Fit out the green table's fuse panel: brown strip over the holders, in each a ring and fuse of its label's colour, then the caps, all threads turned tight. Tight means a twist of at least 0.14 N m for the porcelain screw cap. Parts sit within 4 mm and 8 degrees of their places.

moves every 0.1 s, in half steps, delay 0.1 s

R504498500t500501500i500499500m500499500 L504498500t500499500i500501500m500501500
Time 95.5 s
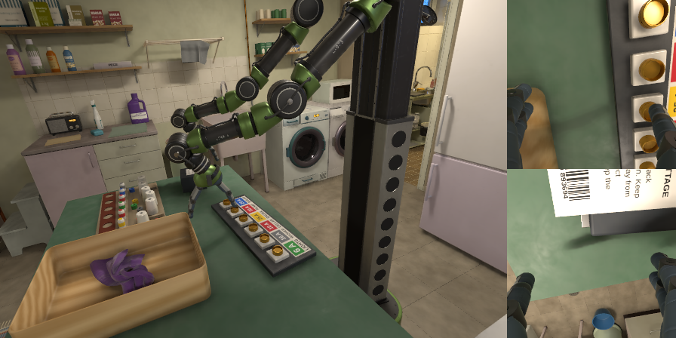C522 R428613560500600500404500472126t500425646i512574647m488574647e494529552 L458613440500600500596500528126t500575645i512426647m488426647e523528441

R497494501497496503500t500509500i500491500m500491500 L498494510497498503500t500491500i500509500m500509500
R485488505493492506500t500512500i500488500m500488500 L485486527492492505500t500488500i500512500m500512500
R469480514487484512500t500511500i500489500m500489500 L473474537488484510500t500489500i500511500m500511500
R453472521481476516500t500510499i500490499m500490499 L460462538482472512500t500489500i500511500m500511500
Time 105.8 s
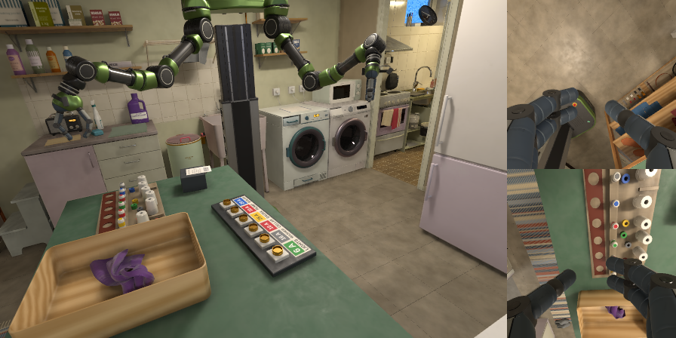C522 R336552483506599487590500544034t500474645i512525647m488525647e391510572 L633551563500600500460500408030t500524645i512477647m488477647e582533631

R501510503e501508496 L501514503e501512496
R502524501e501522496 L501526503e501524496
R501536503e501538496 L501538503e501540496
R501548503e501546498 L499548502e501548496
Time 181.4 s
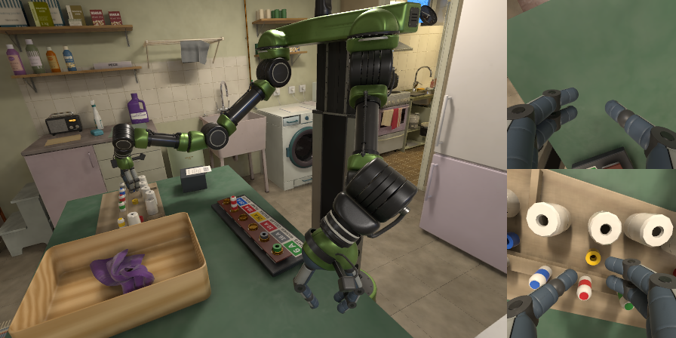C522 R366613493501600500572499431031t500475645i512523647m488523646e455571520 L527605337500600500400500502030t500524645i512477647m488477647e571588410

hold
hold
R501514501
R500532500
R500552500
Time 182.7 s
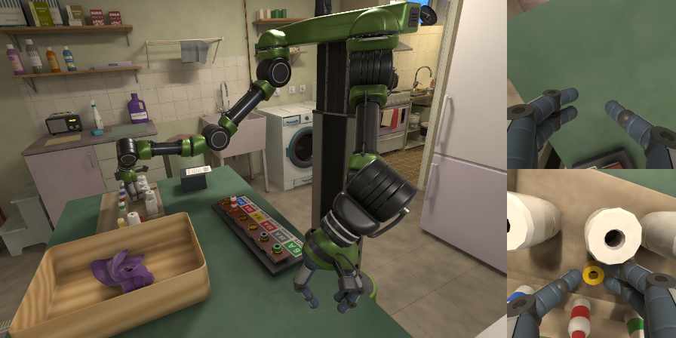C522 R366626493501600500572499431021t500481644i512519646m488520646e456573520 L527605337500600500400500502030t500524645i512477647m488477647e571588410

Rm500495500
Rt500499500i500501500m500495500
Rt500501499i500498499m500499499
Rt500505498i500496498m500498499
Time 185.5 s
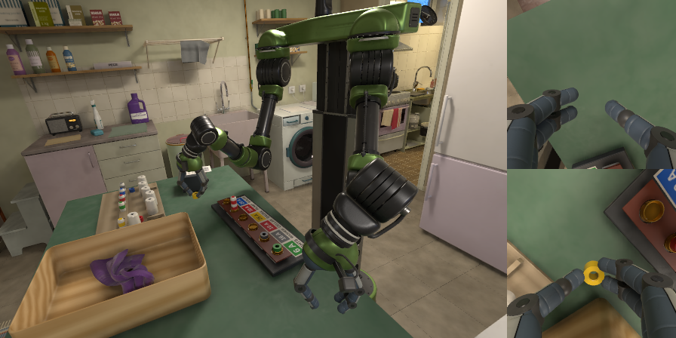C522 R443607459500600500599500485016t500484645i512516646m488517646e499599517 L527605337500600500400500502030t500524645i512477647m488477647e571588410

R628498447499470499500
R627502446500470500500
R624508446500468500500
R612524454500472500500
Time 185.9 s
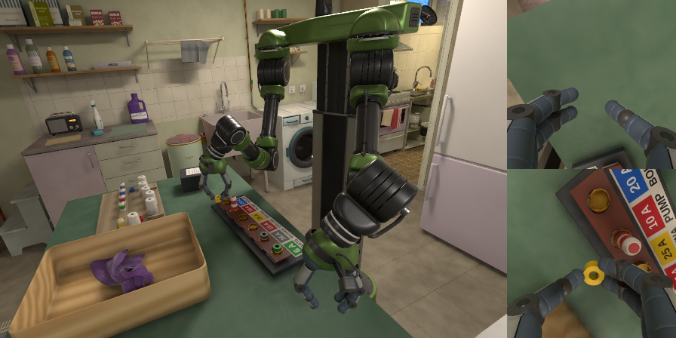C522 R465607449500600500600500503016t500484645i512516646m488517646e508600516 L528605337500600500400500502030t500524645i512477647m488477647e571588410

R593536461499478499500
R563544477
R535542489
R514530497
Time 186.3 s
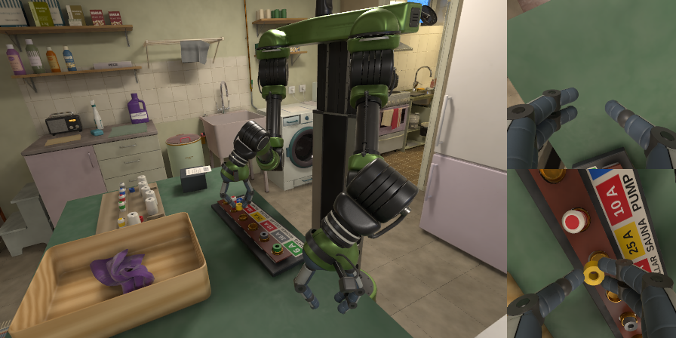C522 R481612441500600500599500517016t500484645i512516646m488517646e515601517 L528605337500600500400500502030t500524645i512477647m488477647e571588410

hold
hold
hold
hold
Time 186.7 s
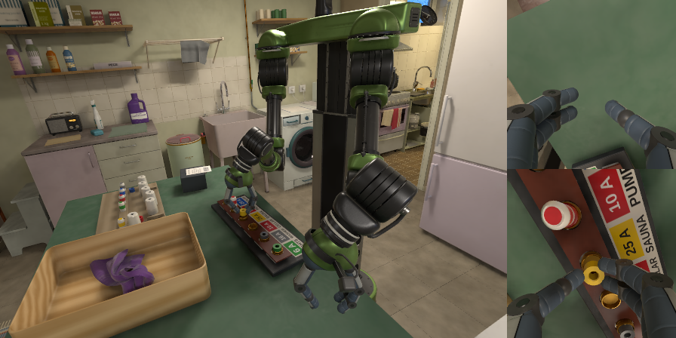C522 R483616441500600500599500517016t500484645i512516646m488517646e515602518 L527605337500600500400500502030t500524645i512477647m488477647e571588410

hold
hold
R499500504
hold
R499498504
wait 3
R499504504501498499500
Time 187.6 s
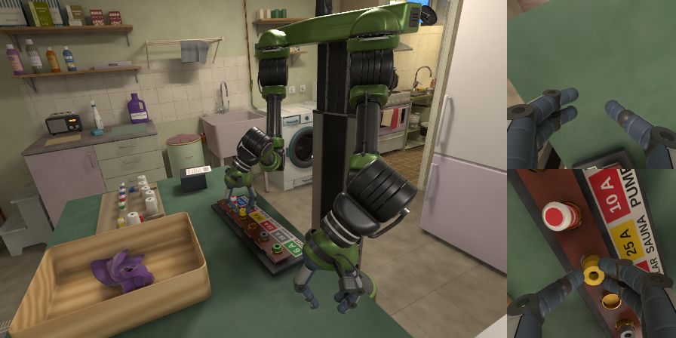C522 R483616441500600499599500517016t500484645i512516646m488517646e515602518 L528605337500600500400500502030t500524645i512477647m488477647e571588410

R499508504504498496500
R499510504
R500508503
R500508503
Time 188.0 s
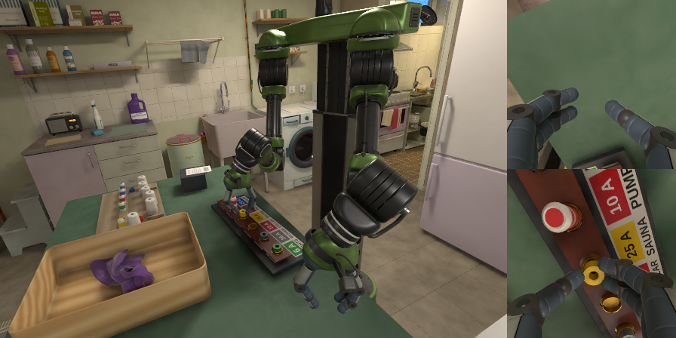C522 R483617441502600501598498518016t500484645i512516646m488517646e515602518 L527605337500600500400500502030t500524645i512477647m488477647e571588410

R500508503
R500510503
R500512503
hold
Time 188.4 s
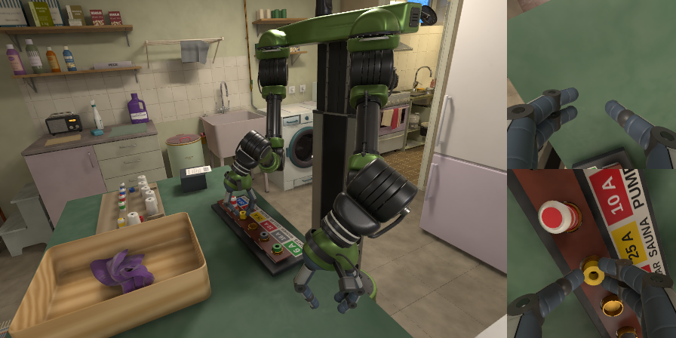C522 R483619441502600501598498518016t500484645i512516646m488517646e515602519 L528605337500600500400500502030t500524645i512477647m488477647e571588410

hold
hold
Rt500505498i500495498m500495498
Rt500502500i500498500m500498500
Rt500499500i500501500m500501500
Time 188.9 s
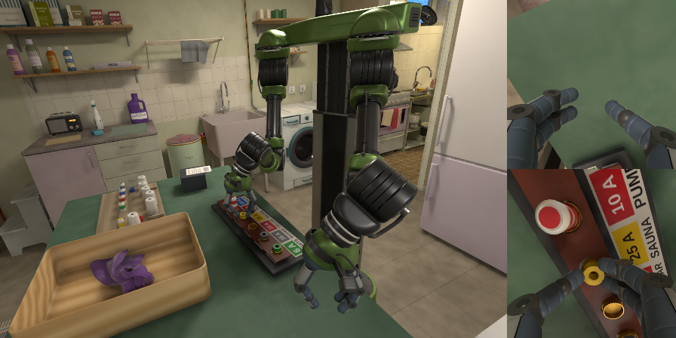C522 R483619441502600501598498518016t500484645i512516646m488517646e515602519 L528605337500600500400500502030t500524645i512477647m488477647e571588410

Rt500498500i500502500m500502500
Rt500497500i500504500m500504500
Rt500497500
hold
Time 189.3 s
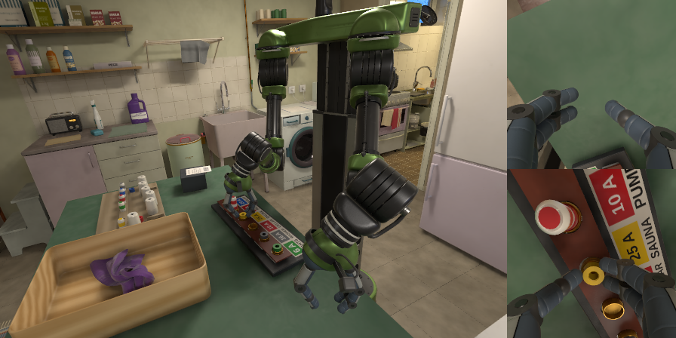C522 R483620441502600501598498518020t500481645i512518646m488520646e515602519 L527605337500600500400500502030t500524645i512477647m488477647e571588410

Rt500498500i500503500
Rt500498500
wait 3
R500482503t500499500
R497464503
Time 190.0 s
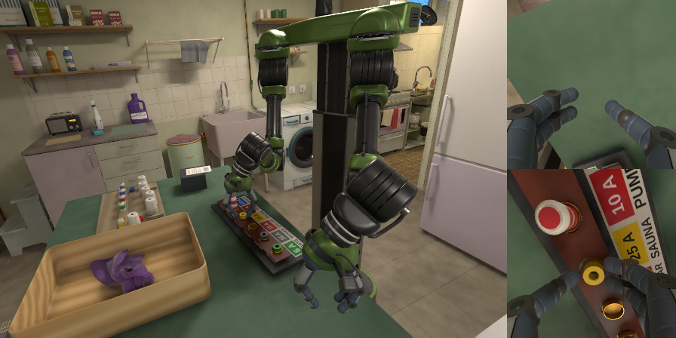C522 R483620441502600501598498518027t500478645i512522646m488522646e515602519 L527605337500600500400500502030t500524645i512477647m488477647e571588410

R482440502
R459424503i500501500
R424428503500498500500
R395442504
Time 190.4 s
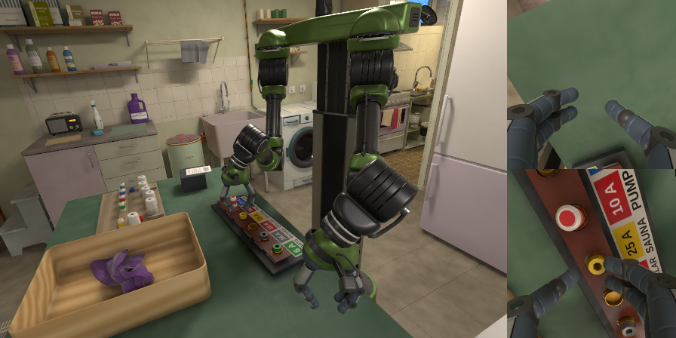C522 R480612441502600501598498518028t500477645i512522646m488522646e513601515 L528605337500600500400500502030t500524645i512477647m488477647e571588410

R376464504499496501500
R367478505499496501500
R364488505
R363492503500496503500
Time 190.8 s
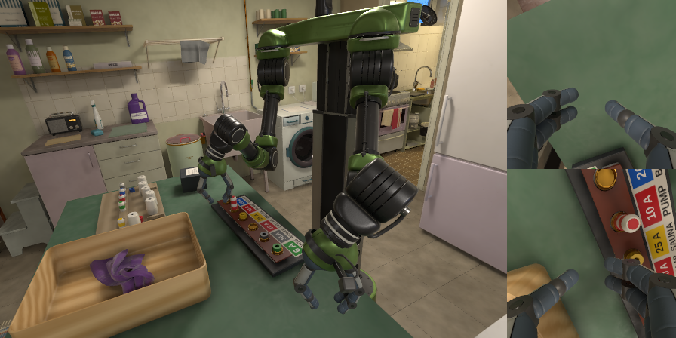C522 R461604441502600501598498520028t500477645i512522646m488522646e505597510 L527605337500600500400500502030t500524645i512477647m488477647e571588410

R363494503500496503500
R363494503497496503500
R364492505497496503500
R363492506
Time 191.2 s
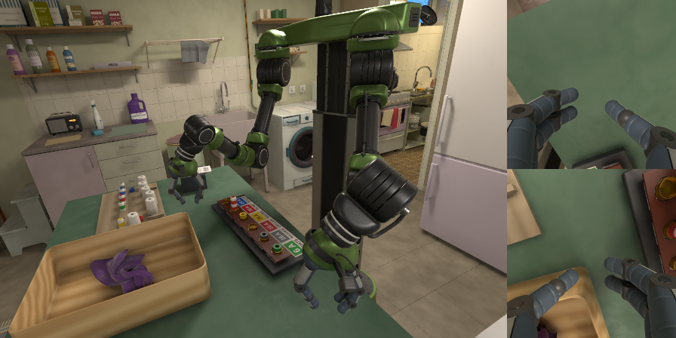C522 R438603441502600502598498522028t500477645i512522646m488522646e493592507 L528605337500600500400500502030t500524645i512477647m488477647e571588410

R364492505499496501500
R363494503499496501500
R363494503
R363494503497496503500
